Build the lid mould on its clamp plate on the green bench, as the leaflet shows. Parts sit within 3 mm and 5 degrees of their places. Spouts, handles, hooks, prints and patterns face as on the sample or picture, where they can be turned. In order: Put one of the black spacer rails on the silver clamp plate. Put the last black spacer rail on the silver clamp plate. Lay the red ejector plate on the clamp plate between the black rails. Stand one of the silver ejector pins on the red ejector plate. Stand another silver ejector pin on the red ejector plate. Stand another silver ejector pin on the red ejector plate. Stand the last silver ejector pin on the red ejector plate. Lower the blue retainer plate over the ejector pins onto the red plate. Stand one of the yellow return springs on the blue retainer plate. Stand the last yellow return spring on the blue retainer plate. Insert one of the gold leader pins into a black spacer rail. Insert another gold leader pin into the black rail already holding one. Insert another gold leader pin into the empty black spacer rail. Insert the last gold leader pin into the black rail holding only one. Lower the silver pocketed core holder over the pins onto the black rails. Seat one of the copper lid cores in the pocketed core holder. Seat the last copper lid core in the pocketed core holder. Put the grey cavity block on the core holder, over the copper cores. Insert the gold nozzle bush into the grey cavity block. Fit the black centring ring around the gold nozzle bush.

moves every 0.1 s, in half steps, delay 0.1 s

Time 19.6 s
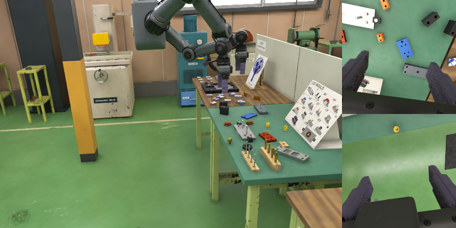C521 R566607611500600500506500400094e524485578 L608605697500600500494500600094e534579739

hold
B500499498
B498497491
B496495482
B495492474
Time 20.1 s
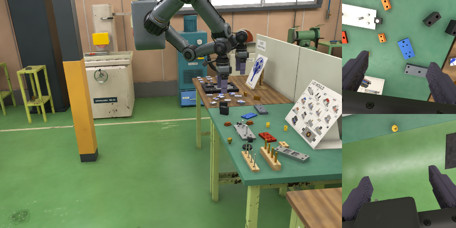C521 R563607607500600500504500400094e520485575 L607605692500600500496500600094e534579736

B493489465
B491486457
B490484450
B489482444
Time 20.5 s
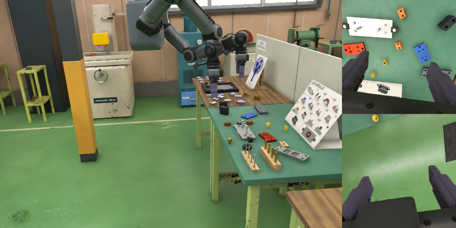C521 R544607587500600500489500401094e500485564 L600605665500600500511500599094e534579722

B487481438
B486479432
B485478428
B484477424
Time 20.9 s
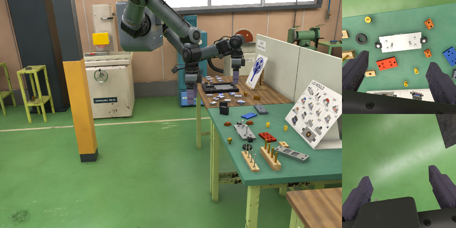C521 R512607565500600500468500405094e465485551 L582605628500600500532500595094e531579699

B483476422
B483475420
B483475419
B483475419
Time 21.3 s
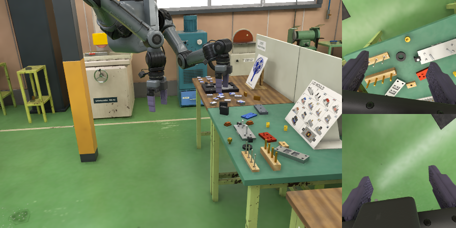C521 R474607549500600500448500414094e421485546 L557605596500600500552500586094e521579673

B483476421
B483477423
B484477426
B484479430
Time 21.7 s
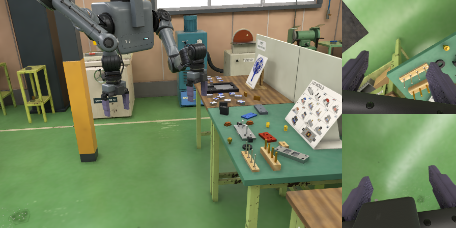C521 R426607542500600500428500431094e378485552 L518605566500600500572500569094e505579652

B485482435
B486484441
B488484448
B491485454
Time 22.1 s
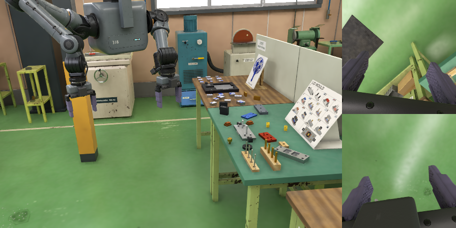C521 R396607545500600500418500443094e346485564 L491605554500600500582500557094e489579639

B493488462
B494491470
B496493478
B497496487
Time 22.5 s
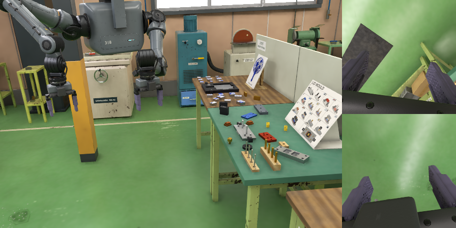C521 R378607548500600500413500451094e330485572 L474605548500600500587500548094e480579632

hold
hold
hold
hold
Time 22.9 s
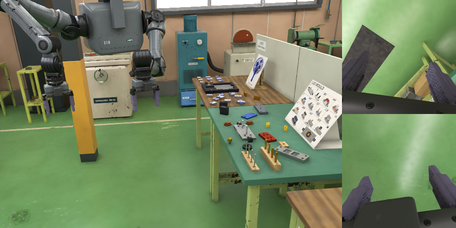C521 R377607548500600500412500452094e329485573 L473605547500600500588500548094e480579632

hold
hold
hold
L507502499499500498500
L526506497495502494500
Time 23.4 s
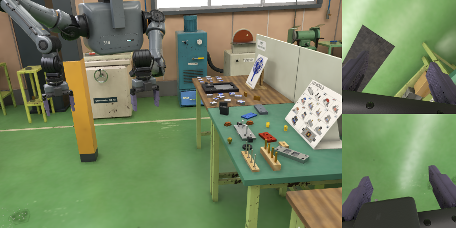C521 R377607548500600500412500452094e329485573 L474606547501600499588500548094e480579632

L549512494493504488500
L571516492489508483500
L591518492485512478500
L606518495483514472500
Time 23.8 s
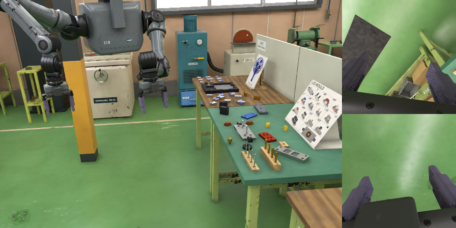C521 R377607548500600500412500452094e329485573 L488609546512599491590493543094e488582636

L617516496482518468500
L621512501481522467500
L620510507483526465500
L615506513484530464500
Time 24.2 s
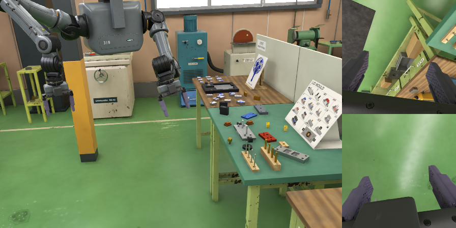C521 R377607548500600500412500452094e329485573 L514611546534591474592474530094e504587646

L605502519487534464500
L591500525490538465500e580506575
L576502531495540468500e580496575
L564504539499542470500e577490577
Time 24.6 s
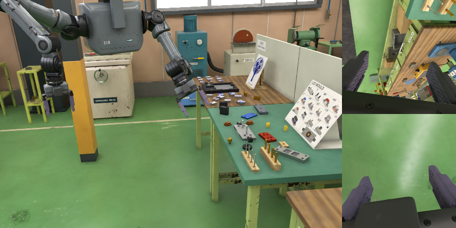C521 R377607548500600500412500452094e329485573 L536612552547576455586449504094e521588662

L546508542503540475500e566486573
L531510542504538479500e556484568
L522510544506534482500e547482562
L516512543507530487500e538482551
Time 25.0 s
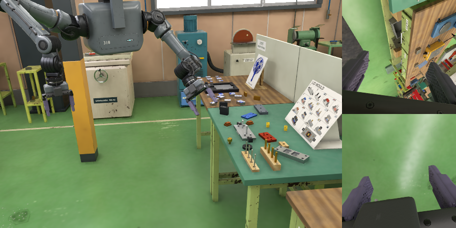C521 R377607548500600500412500452094e329485573 L542614561545571446576438481094e534585677

L510512535508524491500e530484540
L505512529508518494500e520488528
L502506519505512496500e512490518
L501502507
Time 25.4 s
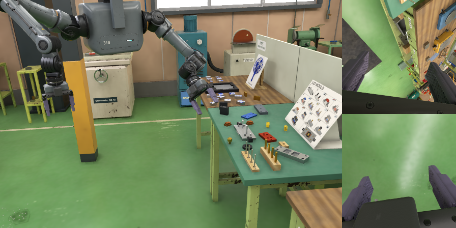C521 R377607549500600500412500452094e329485573 L543616567540571443569435467094e539581684

hold
L500502500
hold
hold
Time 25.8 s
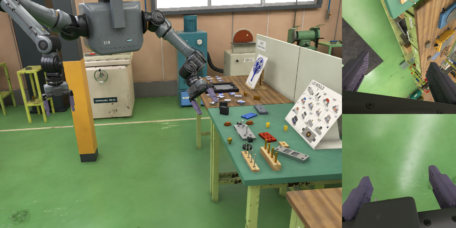C521 R377607548500600500412500452094e329485573 L543616567540571443569435467094e539581685

hold
L504500502502500499500
L511504507502502499500
L517506512502504499500
L522510518503506498500e519482518
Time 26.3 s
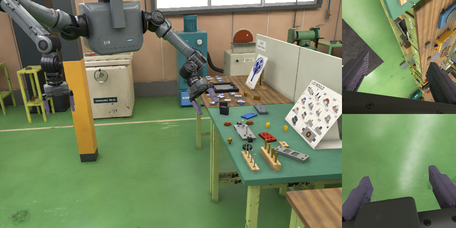C521 R377607548500600500412500452094e329485573 L545617568540572443568435466094e540581686

L529514523505508496500e524476524
L538516531506508495500e526472530
L542516540508510497500e529468536
L547518547508512497500e531462542
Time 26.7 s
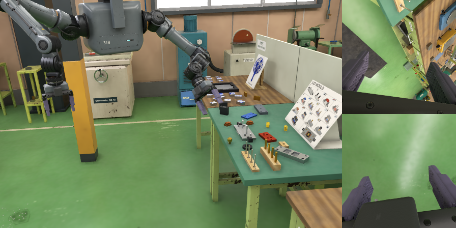C521 R377607548500600500412500452094e329485573 L552620574539573443564434460094e546574693

L552520553510512497500e532456546
L558520564513512497500e532450546
L561516574513512497500e531444552
L564516584514512499500e529436556
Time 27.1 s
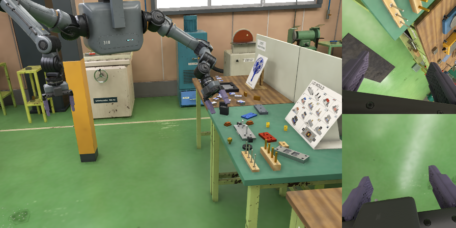C521 R377607548500600500412500452094e329486573 L564624587536576446558437449094e553564704

L566512596517510502500e525430557
L568508605520510502500e520424558
L567502616521508504500e516418559
L564496625521506504500e510412558
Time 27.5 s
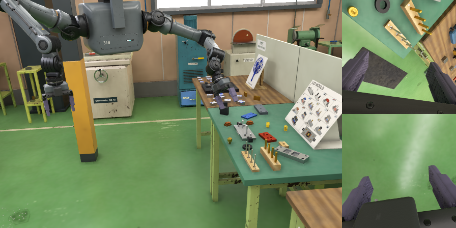C521 R377607548500600500412500452094e329485573 L578626609531583454554445436094e558547717

L561488631521504507500
L557478639522502508500
L552470643523500510500
L545462646522496511500
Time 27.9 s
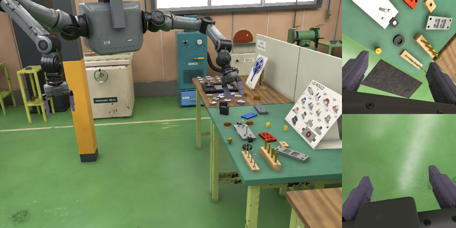C521 R377607548500600500412500452094e329485573 L592622639526591467554458427094e557526729

L536454645520494512500
L528446644518492513500e470412542
L521438639518490513500e464418539
L513434632516488513500
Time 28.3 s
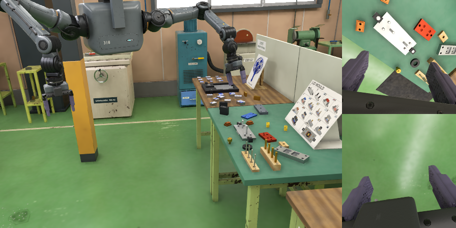C521 R377607548500600500412500452094e329485572 L599611671518597482561475425094e550506739

L503430626514486512500
L495428616512484511500
L489428606510484513500
L486430595509484511500e455436511
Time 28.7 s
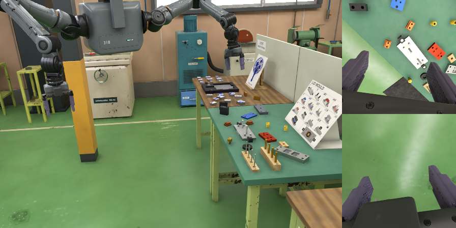C521 R377607549500600500412500452094e329485572 L599594700509599494572489432094e540489745

L485432584507486509500e454438506
L480436572505486509500e458448505
L480442562503486508500e461456506
L481450553502488506500e464462503
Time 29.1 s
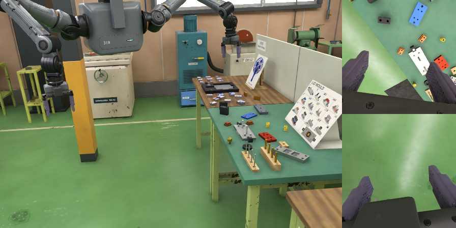C521 R377607548500600500412500452094e329485572 L595581715504600499579496439094e530477747

L482458542502490506500e470470501
L483466534501490504500e474476500
L486474524501492502500
L491482515501496502500
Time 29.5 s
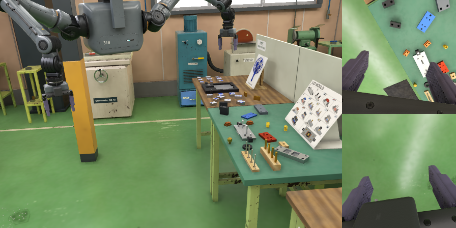C521 R377607548500600500412500452094e329485573 L591572724501600500584499446094e524471747

L496490508
hold
hold
hold
